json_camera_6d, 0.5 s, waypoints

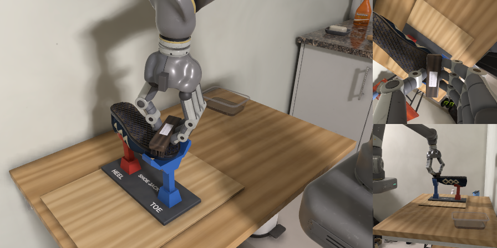R -36 3 726, -7 81 58, 95 23 -19, 28, tips 0 -30 175, 30 22 178, 0 21 178, -30 21 178. Base. Camera 588, -1 -87 -49
{"arm": {"position": [-0.036, 0.003, 0.726], "rotation": [0.288, -0.542, 0.790, 0.955, 0.227, -0.193], "gripper": 0.028, "thumb": [0.000, -0.030, 0.175], "index": [0.030, 0.022, 0.178], "middle": [0.000, 0.021, 0.178], "ring": [-0.030, 0.021, 0.178]}, "base": [0.000, 0.000, 0.000]}

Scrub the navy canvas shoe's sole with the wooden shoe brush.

{"arm": {"position": [-0.063, -0.010, 0.748], "rotation": [0.284, -0.514, 0.809, 0.958, 0.188, -0.217], "gripper": 0.013, "thumb": [0.000, -0.006, 0.167], "index": [0.030, 0.009, 0.173], "middle": [0.000, 0.007, 0.172], "ring": [-0.030, 0.008, 0.173]}, "base": [0.000, 0.000, 0.000]}
